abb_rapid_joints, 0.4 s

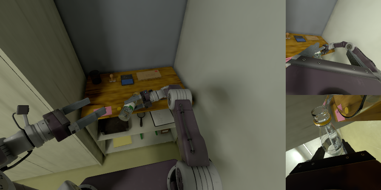R joints 10 75 60 70 93 142, 512 -17 906, -11 97 -21, -13 -22 -97, 60. L joints 46 -10 147 76 90 59, 338 110 1154, 58 -80 -16, -75 -60 29, 110. Torso joints 604. Camera 21 -15 1517, 68 -13 -73, -19 -98 0
T_ROB_R: MoveAbsJ [9.8,74.7,59.9,69.9,92.9,141.7], vmax, fine, tool0;
T_ROB_R: g_MoveTo 60.4;
T_ROB_L: MoveAbsJ [46.4,-9.6,146.7,76.0,90.2,59.0], vmax, fine, tool0;
T_ROB_L: g_MoveTo 110.0;
Set_torso [604.2];

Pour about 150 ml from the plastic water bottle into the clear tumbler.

T_ROB_R: MoveAbsJ [9.8,74.9,59.4,70.1,93.4,142.7], vmax, fine, tool0;
T_ROB_R: g_MoveTo 50.9;
